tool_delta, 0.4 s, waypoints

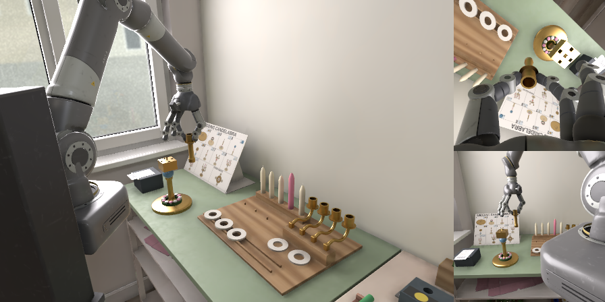R -164 328 1157, 0 100 1, -90 0 43, 23, tips 0 -25 175, 30 95 177, 0 21 177, -30 94 176. Base. Camera 1405, -2 33 95, 100 5 0

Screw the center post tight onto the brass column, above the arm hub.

R518583461500501472485t500521491i500500500m500468484r500500500 B500500500
